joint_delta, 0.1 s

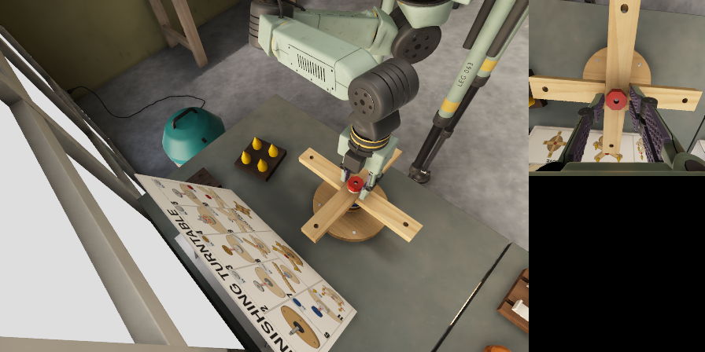R joints 39 105 -73 115 -70 99 -106, 614 148 128, 0 -1 -100, -8 100 -1, 41. Torso joints 567. Base. Camera 914 292 661, -27 -47 -84, -73 67 -14

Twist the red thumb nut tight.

R502500500500500500504483 B500500500
